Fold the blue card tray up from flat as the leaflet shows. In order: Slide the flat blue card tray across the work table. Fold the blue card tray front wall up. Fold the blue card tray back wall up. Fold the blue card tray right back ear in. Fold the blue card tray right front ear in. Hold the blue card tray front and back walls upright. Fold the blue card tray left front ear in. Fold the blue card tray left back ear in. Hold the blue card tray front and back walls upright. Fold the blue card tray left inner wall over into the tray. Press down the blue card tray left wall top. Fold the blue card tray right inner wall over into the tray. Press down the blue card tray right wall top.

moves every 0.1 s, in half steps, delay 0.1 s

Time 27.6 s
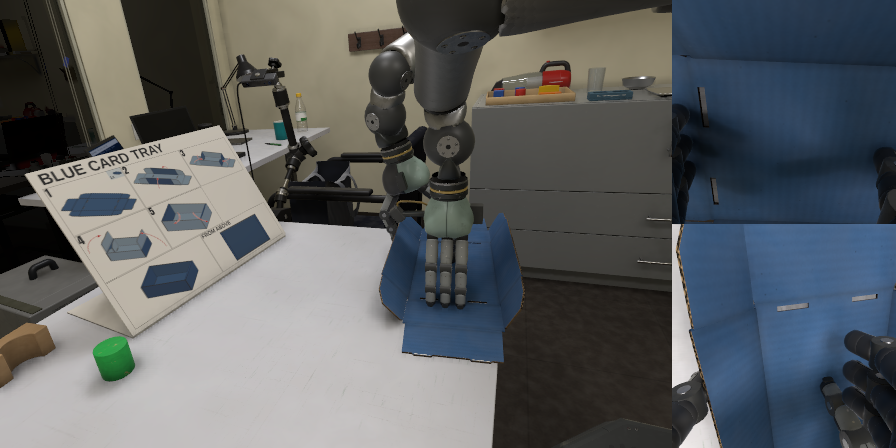C522 R537582442528596493593471475091t500442644i523551647m500550647r477551647e579477469 L540593407500600498529502596126t500576645i523426647m500426647r477426647e528489345

R549476487494500476500t500510501
R551488486494500476500t500511501
R547498488495500478500
R531500491496500486500t500512501
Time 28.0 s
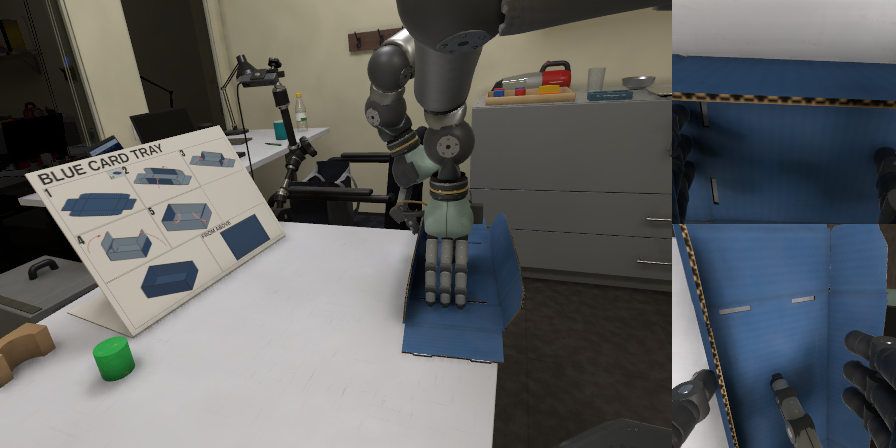C522 R546577440543590489587456477090t500443645i523551647m500550647r477551647e579476467 L540593407500600498529502596126t500576645i523426647m500426647r477426647e528489345

R515500495t500512501
Rt500513501 Li500507502
hold
Rt500503500i500501500m500501500r500501500
Rt500494500i500510500m500510500r500510500 Lm500506502
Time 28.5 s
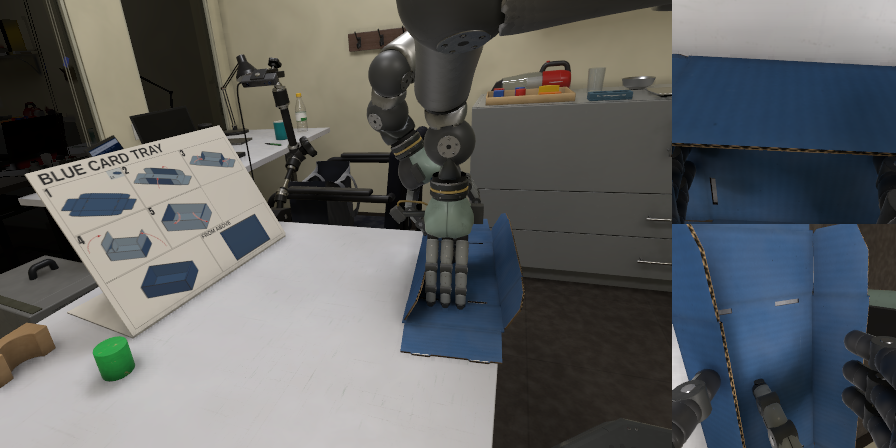C522 R549577439547587488584451477089t500444645i523551647m500550647r477551647e578476466 L540593407500600498530502595126t500575645i523426647m500426647r477426647e528489345

Rt500478496i500526496m500526496r500526496
Rt500463487i500542487m500542487r500542487
Rt500463483i500540483m500541483r500540483 Lm500505502
Rt500475485i500526485m500527485r500526485 L499514498
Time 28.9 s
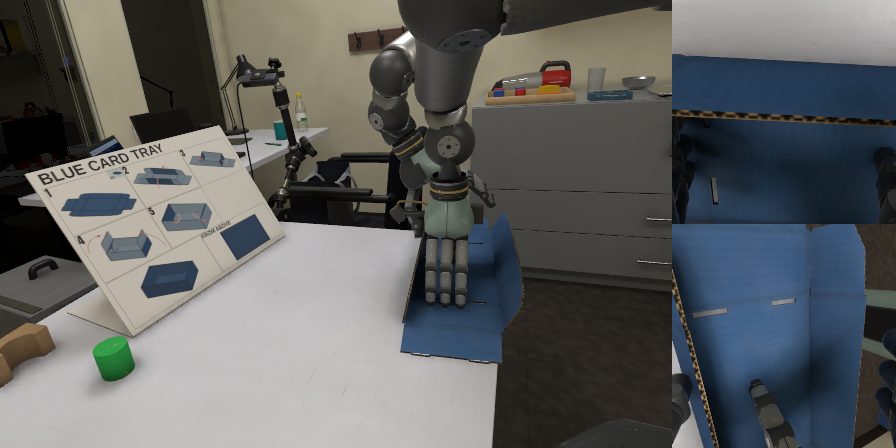C522 R550577438548587488584451478126t500417639i523583641m500583641r477584640e578476466 L540593407500600498530502595126t500575645i523426647m500426647r477426647e528489345

Rt500486489i500512491r500512491
Rt500491492i500505496
Rt500492491
R502500505499500498500t500493492e498496490
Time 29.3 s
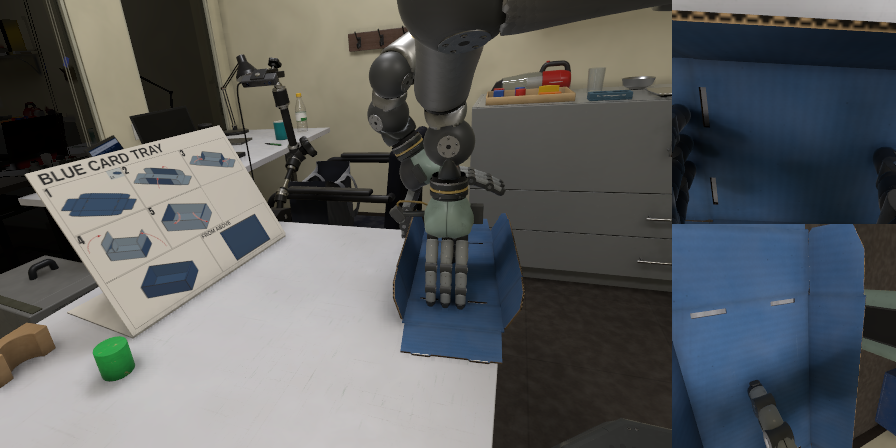C522 R550577438548587488584450478126t500400627i523602629m500602629r477600630e578476466 L540593407500600498530502595126t500575645i523426647m500426647r477426647e528489345

R501504537498502490500t500495493e491496475 Lr500505501
R501506572495504485500t500494493e493510464
R510508587495502489500 Lr500504501
R529510586t500494494 Li500506502
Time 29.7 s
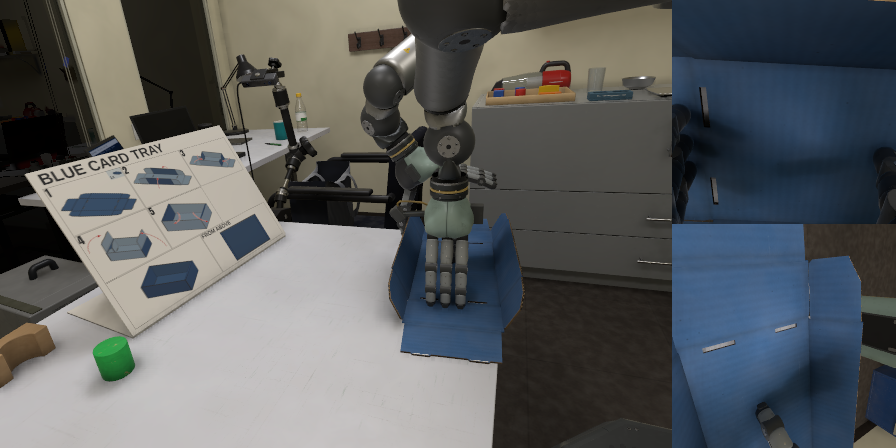C522 R550578449555582485579443478126t500400626i523603628m500602629r477600630e577476462 L540593407500600498530502595126t500575645i523427647m500426647r477427647e528489345

R559508550499500498500t500496497
R579498505t500497498
R570486465t500496498
R548476441 Li500506503
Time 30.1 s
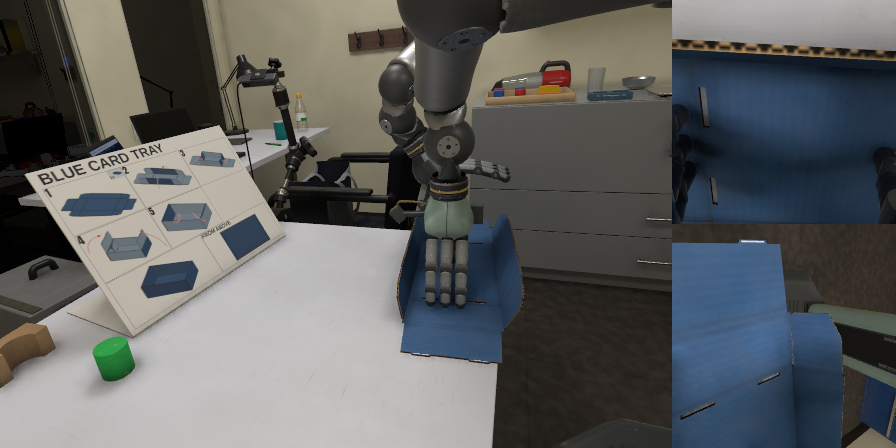C522 R563579456555582484579443478126t500399625i523603628m500602629r477600630e582474477 L540593407500600499530501596126t500575645i523426646m500426647r477427646e528489345

R514476428 Lt500493503
R481480427
R453496438 Lt500494502r500503501
R436512454500500500500 Li500506502
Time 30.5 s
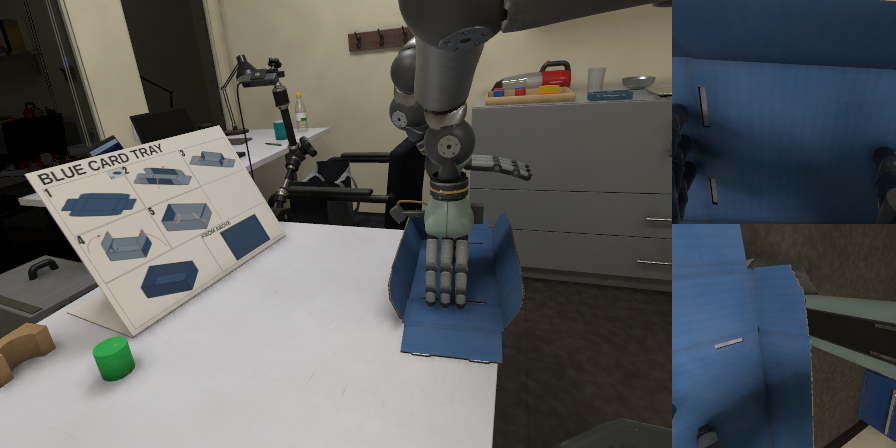C522 R564574441555582484579442478126t500396624i523603628m500602629r477600630e583472478 L540593407500600499530501596126t500575645i523426647m500426647r477427646e528489345

R454512475t500501500
R485504491
Lr500502502
R510500502
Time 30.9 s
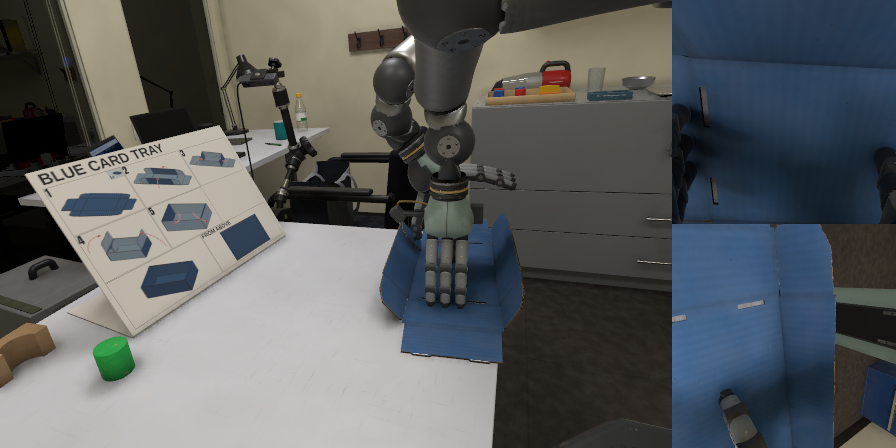C522 R556576436556582484579442478126t500398625i523603628m500602629r477600630e578475465 L540593407499600498529502596126t500576645i523426647m500426647r477427646e528489345

R553502496
R602502492
R613474503t500499499e551478604
R598444513e553460584
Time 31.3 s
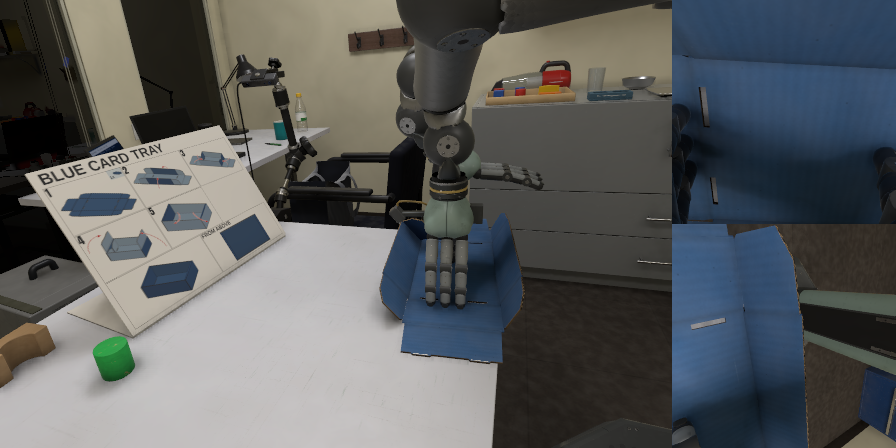C522 R570576436555582484579443478126t500398625i523603628m500602629r477600630e582475477 L540593407500600498529502596126t500575645i523426647m500426647r477426647e528489345

R602442518e560462581 Lr500502501
R616458521 Lt500494503i500505502r500502500
R636476521t500499500
R634500517 Lt500494503
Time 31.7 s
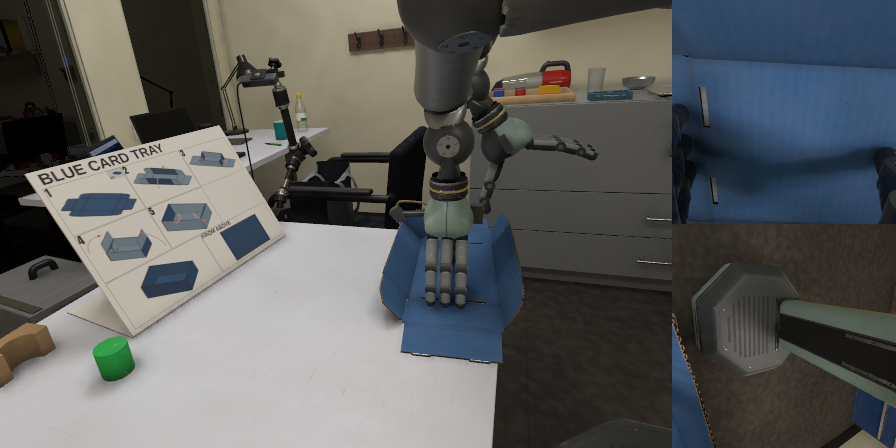C522 R594566440554582484579443478126t500398625i523603628m500602629r477600630e596468497 L540593407500600498529502596126t500576645i523426647m500426647r477427647e528489345

R581548515 Lm500505501
R510592513
R456574519e467536475 Li500505501m500504501
R428524525 Lt500495502r500502500
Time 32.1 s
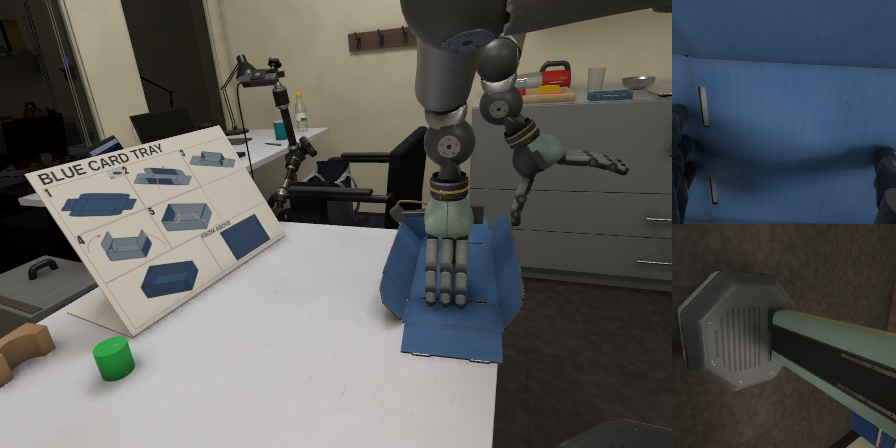C522 R607578443556582484579442478126t500397625i523603628m500602629r477600630e603476505 L540593407500600499529501596126t500575645i523426647m500427646r477426647e528489344

R420490507
R424480481t500500499
R444476453 Li500505502
R473480429 Lm500503502r500501501
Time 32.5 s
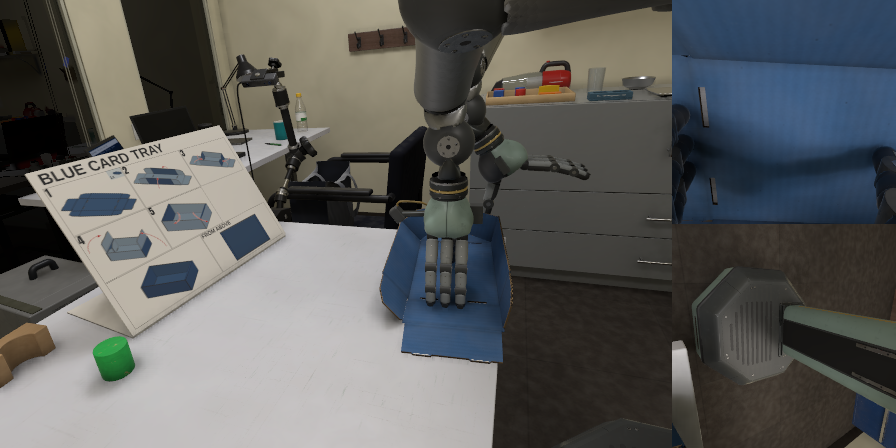C522 R590576443556582484578442478126t500398626i523603628m500602629r477600630e596475498 L540593407500600499529501596126t500575645i523426646m500427646r477426646e528489344

R508494420t500499498
R532508424 Lt500495501
R527510453t500499499 Lt500496501r500502501
hold
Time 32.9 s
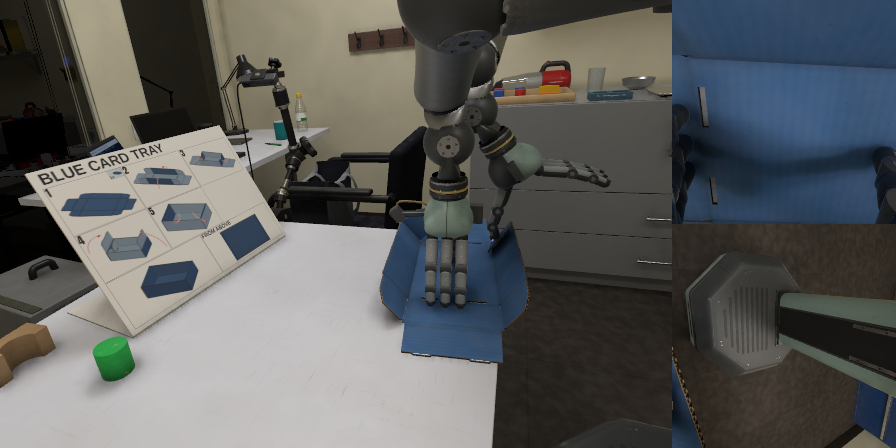C522 R592576427555582485579443477126t500399625i523603628m500602629r477600630e590477491 L540593408500600499529501596126t500575645i523426646m500426647r477426646e528489345

Rt500498498
R497500503t500498498
R462506519 Li500505503
R421508535e480486470
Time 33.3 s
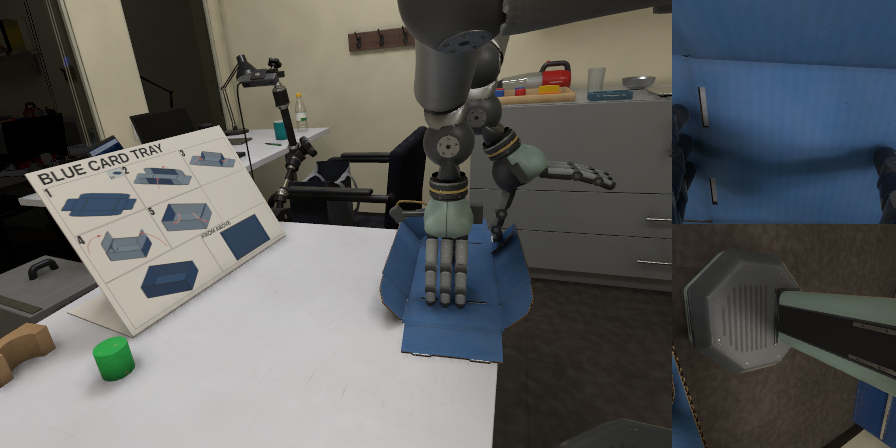C522 R591576427555582484579443478126t500399625i523603628m500602629r477600630e590478490 L540593408500600498529502596126t500575645i523426646m500426647r477426646e528489345

R406490535501500508500e483468466 Lt500496502m500503501
R406466529505500515500t500498499 Li500505502r500502501
R403466523508500523500t500499499
R400484520508498529500
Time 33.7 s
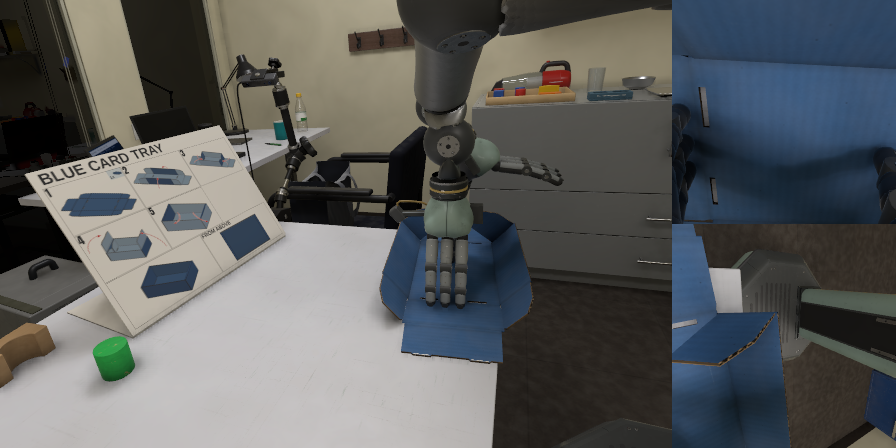C522 R571573434549586486583449476126t500398625i523603628m500602629r477600630e587472484 L540593407499600498529502596126t500576645i523426647m500427647r477426647e528489345

R397504519509498531500 Li500504501r500501501
R406518520508500529500
R440516513506500519500 Lm500502501
R478508505
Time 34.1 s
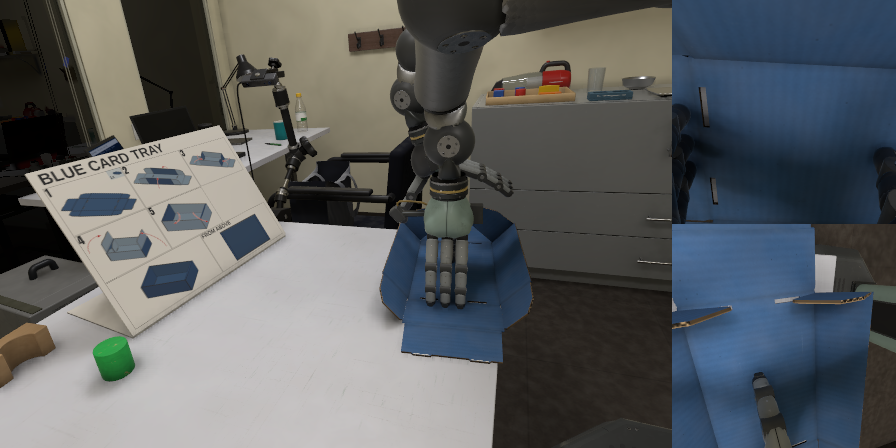C522 R549574439530595492591469474126t500398625i523603628m500602629r477600630e584469479 L540593407500600498529502596126t500576645i523426647m500427647r477426647e528489345

hold
hold
Lm500502500
hold
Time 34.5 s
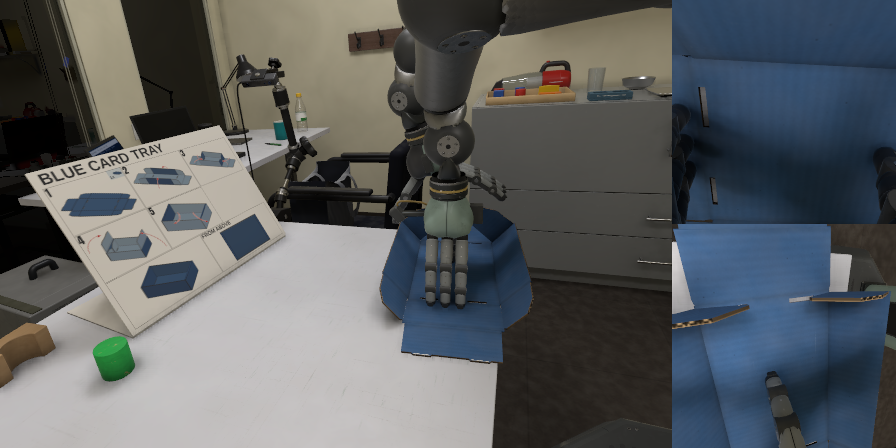C522 R548575439529595492592470475126t500398625i523603628m500602629r477600630e584469478 L540593408500600498529502596126t500575645i523426647m500426647r477426647e528489345

R496516502500500504500
R489550505501500506500 Lm500501501r500501500
R501560502503498512500 Li500503501
R529536492507498521500
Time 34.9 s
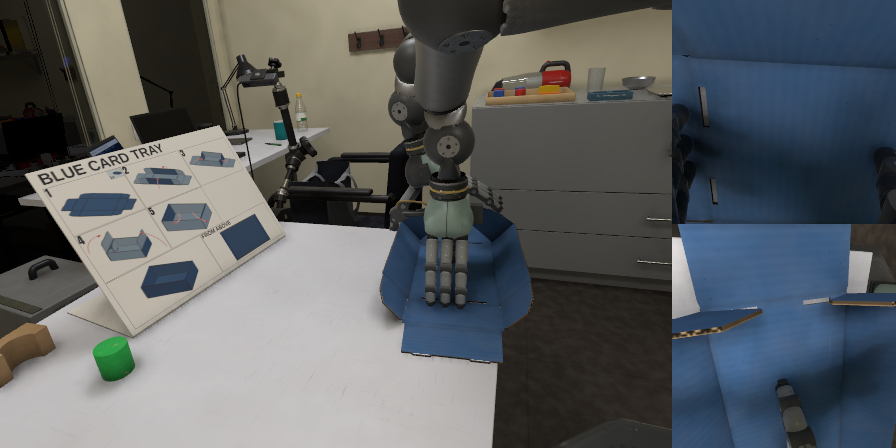C522 R547582440525596493593474475126t500398625i523603628m500602629r477600630e583472478 L540593408500600498529502596126t500575645i523426647m500426646r477426647e528489345

R554510485508500527500e528488549
R564504482505500526500 Lt500497502
R554512485505500522500
R527518492504500520500
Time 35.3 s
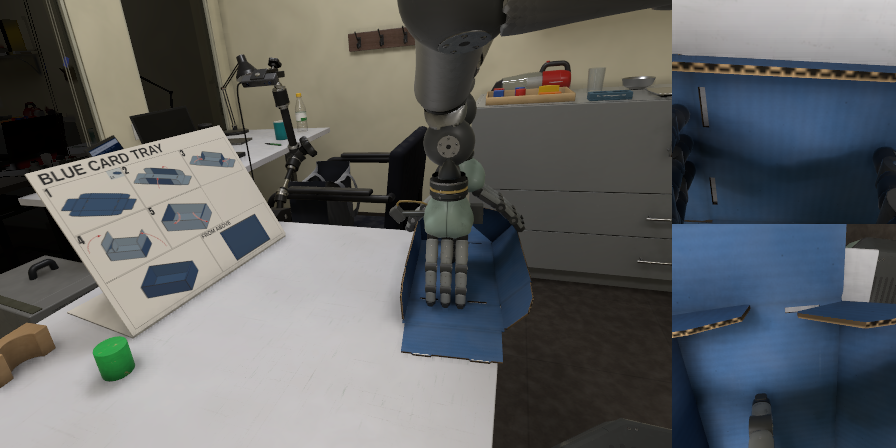C522 R556585437506600498596493474126t500398625i523603628m500602629r477600630e588472487 L540593408500600499529501596126t500575645i523426647m500426647r477426647e528489345

R507514497503500512500
R494504501500500500500
R484498503499498494500r500501499 Lt500496501
R476496504499498494500i500499501 Lr500502501
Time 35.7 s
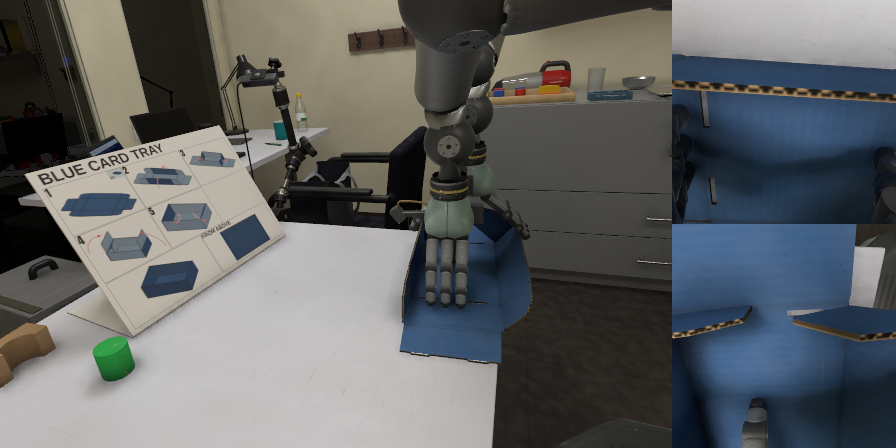C522 R557587437501600500596499474126t500398625i523603628m500602628r477602629e589473488 L540593407500600499529501596126t500576645i523426647m500426647r477426646e528489344

R476498504t500499500r500501499 L500492496496498502500
R479504503 L505444496486494504500e503440536
R486506504502502504500 L513412479481494506500t500498501i500500501r500501500e510386546
Rt500501501i500497502 L516414438479498507500t500502499i500498499m500499499r500499499e511378515
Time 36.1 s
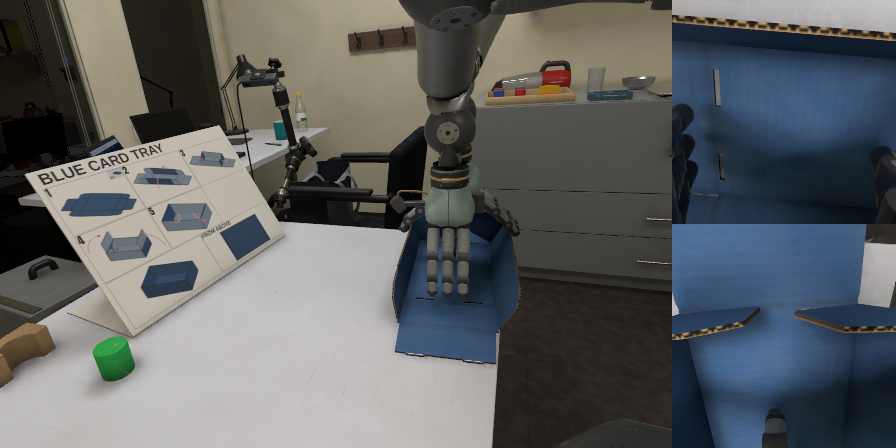C522 R552586437504600499597496474126t500396624i523604627m500603628r477603628e588473487 L541585407498600493527508596126t500573646i523429648m500427647r477427647e528484348

L521436403481498506500i500498499e509410476
Ri500497502 L523446389482498504500e510422463
Rt500502502 L529460389484500503500m500499500r500499500e508442459
R500504500 L544474391487500501500t500501500e506464454
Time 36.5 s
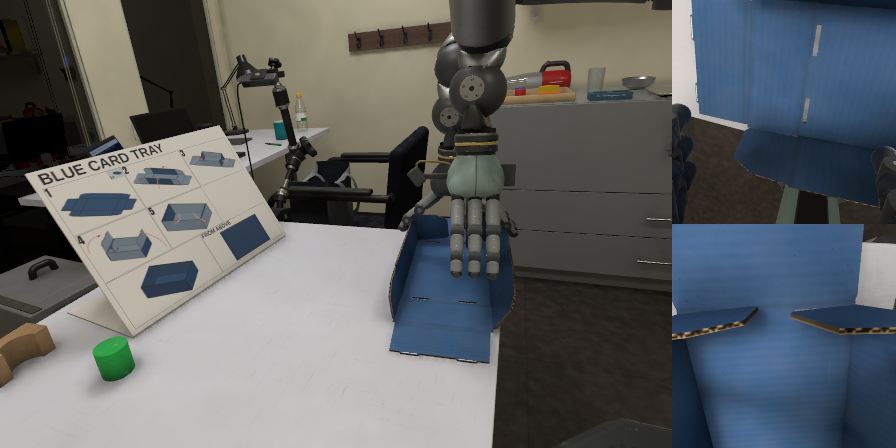C522 R552586438503600499596497474126t500396624i523602629m500602628r477602629e588473486 L545572386494598480525521594126t500575645i523427647m500426646r477426646e530462345

L553490391490500502500e500488452
Rr500501499 L551502392492500501500
Rt500503502i500499501 L539506415494500501500
L520504456
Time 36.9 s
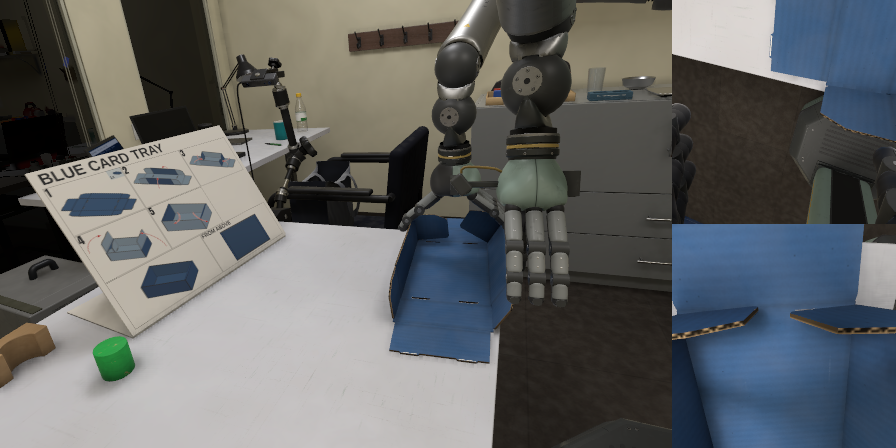C522 R552586438503600499596497474126t500396624i523602629m500602629r477602629e588473486 L556570362493596473525528593126t500576645i523426647m500426647r477426647e531458334

L505500491
hold
hold
L503500501
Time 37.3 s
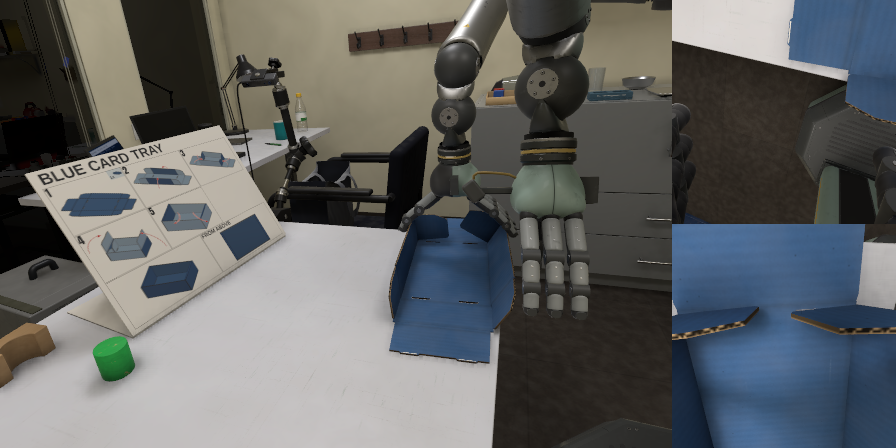C522 R552586438503600499596497474126t500398625i523603628m500603628r477602628e588473486 L557571360492596473525528593126t500576645i523426647m500426647r477426647e530459331

R500502500
R496498502
R493492503
R490492502r500501499
R490496502i500498502
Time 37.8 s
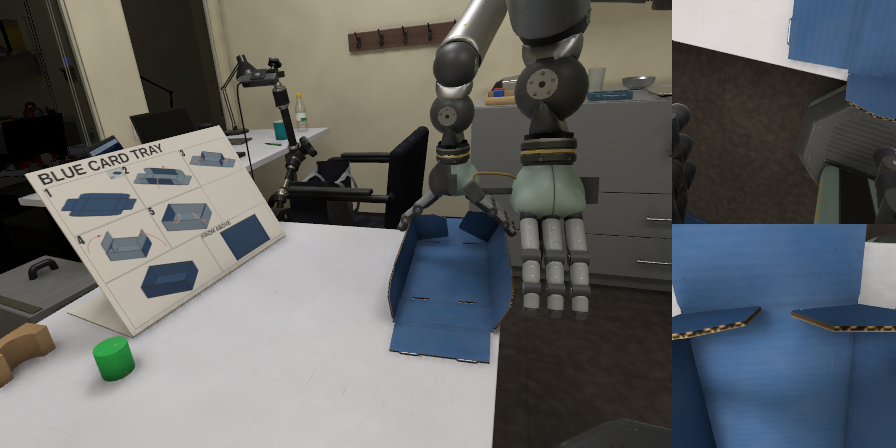C522 R551586438503600499596497474126t500398625i523603628m500602629r477602629e588473486 L557571360493596473525528593126t500576645i523426647m500426647r477426647e530459332

R495502502
R499506503t500500501r500501500
R501506502
Ri500497502
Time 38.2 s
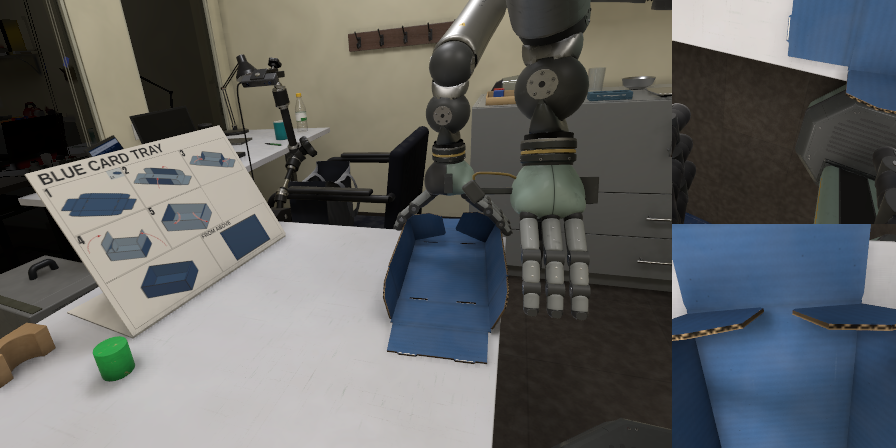C522 R549586438503600499596497474126t500398625i523603628m500602628r477603628e587473486 L557571360493596473525528593126t500576645i523426647m500426647r477426647e530459332

Rr500498501
Rr500499500
Ri500497502r500498501
Rt500502502
